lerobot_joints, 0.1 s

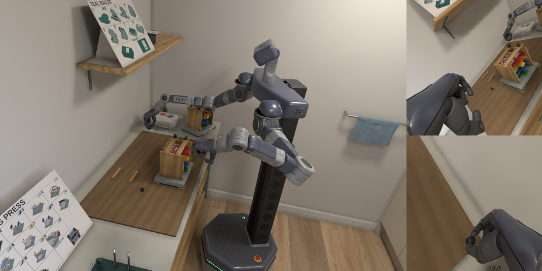R joints 47 60 -50 37 64 -55 -39, 638 -459 61, 0 0 -100, 98 19 0, 6, tips 15 31 124, 16 59 125, 7 45 63, -10 42 56, -22 42 51. L joints 96 82 -63 95 121 -80 -44, 403 378 356, 18 -19 -97, -68 68 -26, 19, tips 16 -23 107, 17 -71 107, 6 -43 74, -10 -40 66, -21 -39 60. Torso joints 619. Base. Camera 587 1375 1024, -16 -86 -48, -99 13 9
{"right_j1.pos": 47.3, "right_j2.pos": 59.5, "right_j3.pos": -50.1, "right_j4.pos": 36.8, "right_j5.pos": 63.8, "right_j6.pos": -54.6, "right_j7.pos": -38.6, "right_grip.pos": 6, "right_thumb_x.pos": 15.0, "right_thumb_y.pos": 31.3, "right_thumb_z.pos": 123.9, "right_index_x.pos": 16.0, "right_index_y.pos": 59.4, "right_index_z.pos": 125.5, "right_middle_x.pos": 6.5, "right_middle_y.pos": 44.6, "right_middle_z.pos": 63.3, "right_ring_x.pos": -9.7, "right_ring_y.pos": 42.4, "right_ring_z.pos": 56.0, "right_little_x.pos": -22.0, "right_little_y.pos": 41.6, "right_little_z.pos": 50.8, "left_j1.pos": 96.4, "left_j2.pos": 81.8, "left_j3.pos": -63.0, "left_j4.pos": 95.1, "left_j5.pos": 121.2, "left_j6.pos": -80.4, "left_j7.pos": -43.5, "left_grip.pos": 20, "left_thumb_x.pos": 16.4, "left_thumb_y.pos": -23.1, "left_thumb_z.pos": 106.5, "left_index_x.pos": 16.9, "left_index_y.pos": -70.7, "left_index_z.pos": 107.5, "left_middle_x.pos": 6.2, "left_middle_y.pos": -43.4, "left_middle_z.pos": 73.9, "left_ring_x.pos": -10.0, "left_ring_y.pos": -40.5, "left_ring_z.pos": 65.8, "left_little_x.pos": -21.4, "left_little_y.pos": -38.9, "left_little_z.pos": 59.6, "t1.pos": 619.1, "forward.pos": 0.0, "left.pos": 0.0, "turn_left.pos": 0.0}

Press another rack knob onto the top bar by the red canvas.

{"right_j1.pos": 47.9, "right_j2.pos": 61.0, "right_j3.pos": -53.5, "right_j4.pos": 44.2, "right_j5.pos": 62.0, "right_j6.pos": -57.4, "right_j7.pos": -29.6, "right_grip.pos": 0, "right_thumb_x.pos": 17.0, "right_thumb_y.pos": 49.7, "right_thumb_z.pos": 117.9, "right_index_x.pos": 18.8, "right_index_y.pos": 41.7, "right_index_z.pos": 118.8, "right_middle_x.pos": 6.5, "right_middle_y.pos": 44.6, "right_middle_z.pos": 63.3, "right_ring_x.pos": -10.6, "right_ring_y.pos": 42.2, "right_ring_z.pos": 55.8, "right_little_x.pos": -21.4, "right_little_y.pos": 41.8, "right_little_z.pos": 51.4, "left_j1.pos": 96.4, "left_j2.pos": 81.6, "left_j3.pos": -63.1, "left_j4.pos": 95.1, "left_j5.pos": 121.1, "left_j6.pos": -80.4, "left_j7.pos": -43.6, "left_grip.pos": 20, "left_thumb_x.pos": 15.9, "left_thumb_y.pos": -23.0, "left_thumb_z.pos": 106.6, "left_index_x.pos": 16.5, "left_index_y.pos": -71.5, "left_index_z.pos": 108.3, "left_middle_x.pos": 6.3, "left_middle_y.pos": -43.4, "left_middle_z.pos": 74.0, "left_ring_x.pos": -10.0, "left_ring_y.pos": -40.6, "left_ring_z.pos": 65.4, "left_little_x.pos": -21.1, "left_little_y.pos": -38.9, "left_little_z.pos": 59.5, "t1.pos": 620.1, "forward.pos": -0.1, "left.pos": 0.2, "turn_left.pos": 0.0}
